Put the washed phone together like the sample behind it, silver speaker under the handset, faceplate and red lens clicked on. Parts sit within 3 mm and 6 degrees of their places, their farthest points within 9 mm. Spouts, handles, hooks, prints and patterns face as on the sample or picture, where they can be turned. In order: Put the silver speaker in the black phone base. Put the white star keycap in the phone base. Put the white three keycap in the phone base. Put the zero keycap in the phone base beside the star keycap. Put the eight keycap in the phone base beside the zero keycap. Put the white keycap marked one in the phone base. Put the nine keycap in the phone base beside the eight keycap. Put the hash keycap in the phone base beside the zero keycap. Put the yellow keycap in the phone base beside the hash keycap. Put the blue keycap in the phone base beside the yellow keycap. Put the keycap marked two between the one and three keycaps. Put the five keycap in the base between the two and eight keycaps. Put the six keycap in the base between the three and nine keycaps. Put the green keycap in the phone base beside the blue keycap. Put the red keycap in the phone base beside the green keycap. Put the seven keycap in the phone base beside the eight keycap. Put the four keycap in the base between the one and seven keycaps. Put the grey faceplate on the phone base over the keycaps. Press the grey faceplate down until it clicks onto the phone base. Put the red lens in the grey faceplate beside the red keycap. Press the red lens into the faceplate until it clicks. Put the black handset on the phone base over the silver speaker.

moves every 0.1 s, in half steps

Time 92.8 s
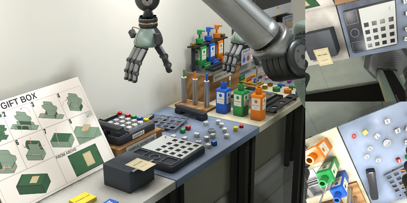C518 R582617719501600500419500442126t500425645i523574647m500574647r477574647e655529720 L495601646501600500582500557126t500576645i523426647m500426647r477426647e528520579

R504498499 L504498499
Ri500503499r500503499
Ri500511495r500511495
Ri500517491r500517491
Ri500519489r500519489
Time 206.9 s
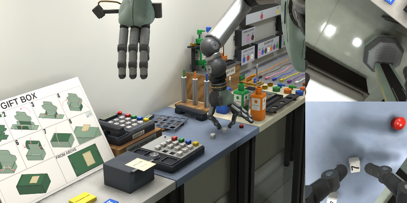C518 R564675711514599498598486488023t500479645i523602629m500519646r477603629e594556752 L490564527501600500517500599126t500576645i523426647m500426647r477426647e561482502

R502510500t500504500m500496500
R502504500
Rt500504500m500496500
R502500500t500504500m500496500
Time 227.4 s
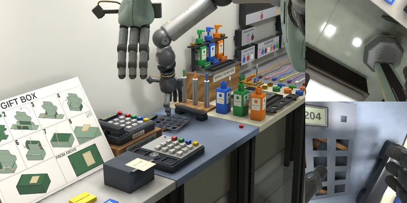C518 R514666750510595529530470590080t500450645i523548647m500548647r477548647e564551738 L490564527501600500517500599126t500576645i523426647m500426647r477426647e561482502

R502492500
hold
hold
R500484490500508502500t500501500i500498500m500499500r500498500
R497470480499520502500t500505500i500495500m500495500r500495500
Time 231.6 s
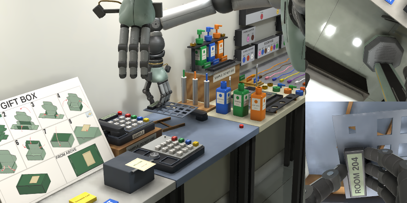C518 R499655731500600500586500448021t500480645i523519647m500519646r477519647e567557739 L491564527501600500517500599126t500576645i523426647m500426647r477426647e561482502

R517476373499504496500e469468483
R512490372497506497500e463478474
R510496370498506499500e450486463
R508506371498506499500e446498453
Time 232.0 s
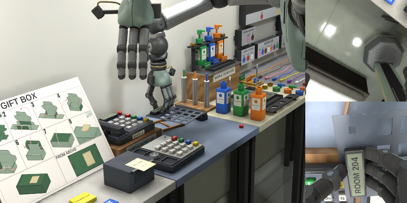C518 R502651700501600499583499444021t500480645i523518647m500519646r477519647e560552734 L490564527501600500517500599126t500576645i523426647m500426647r477426647e561482502

R502514372497506497500
R491530387497506497500
R481544404498506499500
R482544441
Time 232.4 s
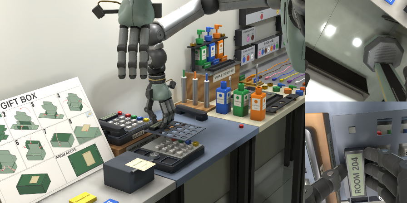C518 R500658675503600498580496441021t500480645i523518647m500519646r477519647e549557721 L490564527501600500517500599126t500576645i523426647m500426647r477426647e561483502

R483534479
R490518502
hold
hold
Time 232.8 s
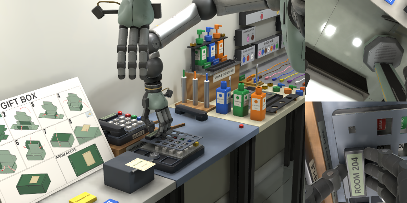C518 R498663672503600498580496440021t500480645i523518647m500519646r477519647e546560717 L490564527501600500517500599126t500576645i523426647m500426647r477426647e562483502

hold
R508500498500508500500
R512504499500514500500
R510512500
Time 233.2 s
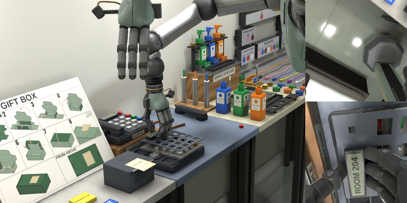C518 R499663672503600498577496436021t500480645i523518647m500519646r477519647e547561718 L490564527501600500517499599126t500576645i523426647m500426647r477426647e561483502

R506518501
R504518501
R502514501
R500510500
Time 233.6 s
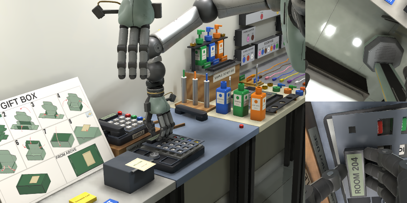C518 R499667672503600497576496436021t500480645i523518646m500518646r477518646e547563717 L490564527501600500517500599126t500576645i523426647m500426647r477426647e561483502

R502510501
R504512501
hold
Ri500493498m500495499
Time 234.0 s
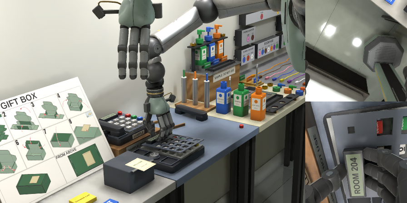C518 R499667672503600497576496436021t500479645i523517646m500518645r477518646e547563717 L490564527501600500517499599126t500576645i523426647m500426647r477426647e561483502

hold
R505512503
hold
hold
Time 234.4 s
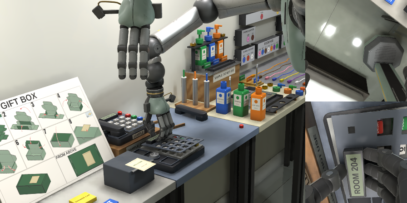C518 R499667672503600497577496436021t500479645i523517646m500518646r477518646e547563717 L490564527501600500517499599126t500576645i523426647m500426647r477426647e561483502

R504504501
R504496501
R504490501
R504484501
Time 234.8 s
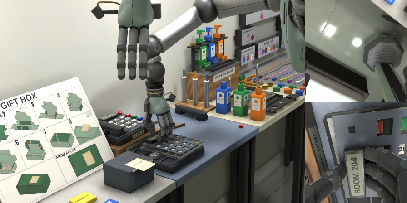C518 R499666672503600497577496436021t500479645i523518646m500518646r477518646e547563717 L490564527501600500517500599126t500576645i523426647m500426647r477426647e561483502

R502486501
hold
hold
hold
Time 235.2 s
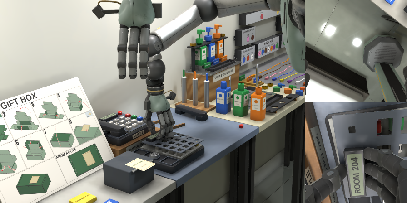C518 R499665672503600498577496436021t500479645i523518646m500519646r477518646e547562718 L490564527501600500517500599126t500576645i523426647m500426647r477426647e562483502

R497500503500496500500
R493502504500490500500
R495504503
R500506502
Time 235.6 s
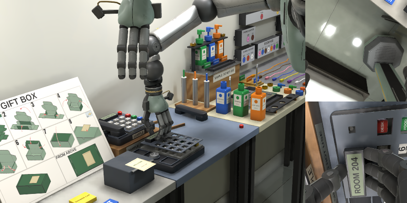C518 R498665672503600498579496439021t500479645i523518646m500519646r477518646e547562717 L490564527501600500517500599126t500576645i523426647m500426647r477426647e561483502

R502508500
R502508500500498500500
R502508501
R502508501
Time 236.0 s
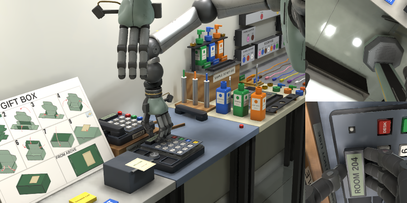C518 R498668672503600498580496440021t500479645i523518646m500519646r477518646e546563716 L490564527501600500517500599126t500576645i523426647m500426647r477426647e561483502

R502506501
hold
R502500501
hold
hold
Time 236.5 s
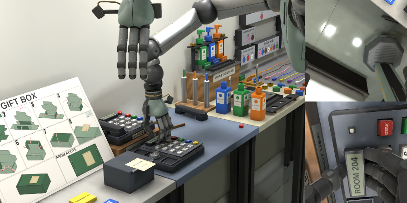C518 R498669673503600498580496440021t500479645i523518646m500519646r477518646e546564716 L490564527501600500517500599126t500576645i523426647m500426647r477426647e561483502

hold
R502500500t500508498i500496499m500497499r500495499
Rt500499500i500499500m500499500r500499500
Ri500501500m500501500r500501500
Rm500501500
R502500501t500500499i500501500m500502500r500501500
Rt500499500i500502500r500501500
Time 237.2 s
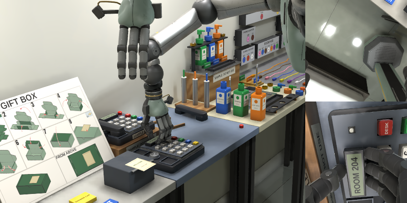C518 R498669672503600498580496440025t500477645i523520647m500520646r477520647e546564716 L490564527501600500517500599126t500576645i523426647m500426647r477426647e561483502

R502494501t500497500i500503500m500503500r500503500
R502488501m500502500
R502480501t500498500m500501500
R504478499i500501500m500501500
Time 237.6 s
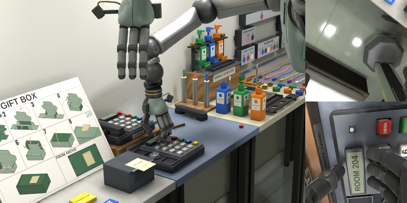C518 R498667673503600498580496440029t500475645i523522647m500522646r477522647e547563716 L490564527501600500517500599126t500576645i523426647m500426647r477426647e561483502

R507474496498500499500t500496500i500504500m500504500r500504500
R516472490495500495500t500493500i500508500m500508500r500508500
R539476474491500488500t500491500i500510500m500510500r500510500
R558484459488500482500e498490499
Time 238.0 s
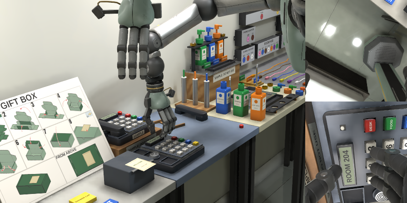C518 R502662669507600494579491440041t500470645i523529647m500529647r477529647e547561718 L490564527501600500517500599126t500576645i523426647m500426647r477426647e561483502

R567496453485500481500e495486497
R562502456485500481500
R546510470488500484500
R525512486494500491500
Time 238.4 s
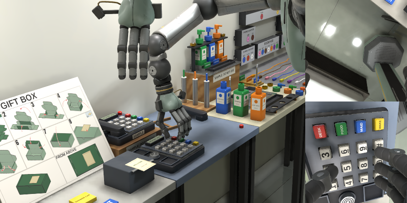C518 R514662660520597485577474442049t500466645i523533647m500533647r477533647e547561718 L490564527501600500517499599126t500576645i523426647m500426647r477426647e561482502

R511508495
hold
hold
hold
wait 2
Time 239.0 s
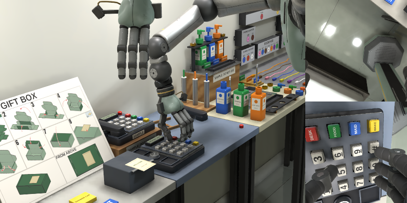C518 R516663660522596484577473442049t500466645i523533647m500533647r477533647e547562718 L490564527501600500517500599126t500576645i523426647m500426647r477426647e561482502

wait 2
R502506501
R502512501
R502514501
R502514501
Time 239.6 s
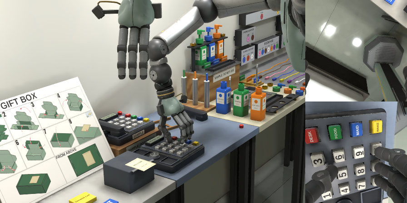C518 R516666660522596484577473442049t500466645i523533647m500533647r477533647e547563717 L490564527501600500517500599126t500576645i523426647m500426647r477426647e561482502

R502512500
R502512500
R502516500
R504522499498498499500t500498500
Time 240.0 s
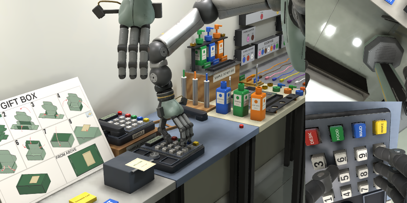C518 R515667660521596484577474442048t500467644i523533647m500533647r477533647e547564716 L490564527501600500517500599126t500576645i523426647m500426647r477426647e561482502

R506526499
R507530496t500495502
R509532496t500492503
R513530493t500490504
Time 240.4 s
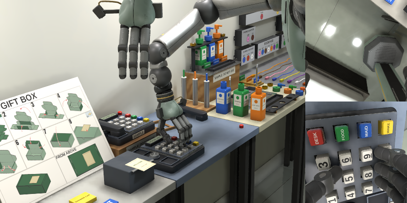C518 R514669661519597485577475441042t500473642i523533647m500533647r477533647e547564716 L491564527501600500517500599126t500576645i523426647m500426647r477426647e561482502

R515530492t500487505
R515528492t500485505
R515518492t500483506
R513508493t500482506
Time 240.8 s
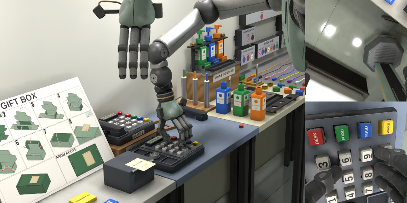C518 R514668661519597485577476441043t500472642i523533647m500533647r477533647e547564716 L491564527501600500517500599126t500576645i523426647m500426647r477426647e561482502

R511498493t500482505
R507490496t500483504
R504484499
R500476502498500499500t500489501
